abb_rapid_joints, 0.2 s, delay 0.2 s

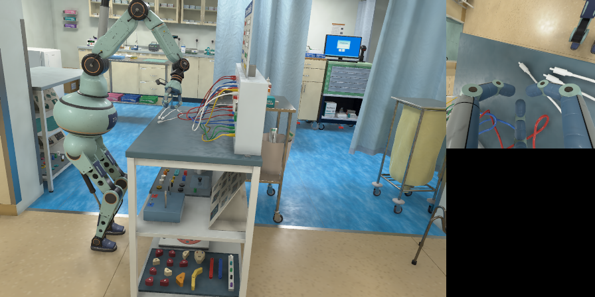R joints -1 26 113 -44 56 -40, 391 -132 939, -18 -57 -80, 22 77 -60, 21, tips 0 -18 133, 16 9 132, -16 9 133. Torso joints 274. Base. Camera 667 -1878 1336, 2 94 -33, 100 1 7
MoveAbsJ [-1.5,26.0,112.9,-43.7,55.7,-40.0], vmax, fine, tool0;
g_MoveTo 20.7;
Set_thumb [0.0,-18.4,132.9];
Set_index [15.6,8.8,132.2];
Set_middle [-16.4,8.8,133.0];
Set_torso [274.3];
Set_base [0.0,0.0,0.0];

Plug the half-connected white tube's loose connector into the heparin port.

MoveAbsJ [1.7,29.3,113.3,-44.1,50.9,-36.9], vmax, fine, tool0;
Set_thumb [0.0,-18.4,133.0];
Set_index [16.1,9.2,132.2];
Set_middle [-16.1,9.3,132.6];
Set_base [0.0,-0.1,0.0];
